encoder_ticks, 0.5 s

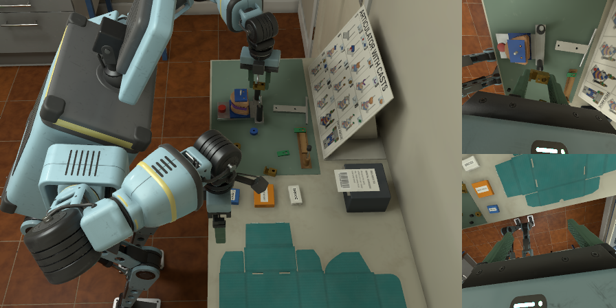R joints 25 127 28 119 131 -87 40, 375 -328 278, 0 0 -100, 0 -100 0, 110. L joints 140 44 -99 106 -76 91 -40, 495 209 156, 0 0 -100, 98 -20 0, 37. Torso joints 344. Base. Camera 397 -911 1206, 0 63 -78, 100 -2 -1
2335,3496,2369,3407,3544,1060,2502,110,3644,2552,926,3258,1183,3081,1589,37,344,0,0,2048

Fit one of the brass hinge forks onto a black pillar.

2334,3496,2369,3406,3543,1059,2501,110,3641,2680,918,3283,1156,3106,1623,27,344,0,0,2048
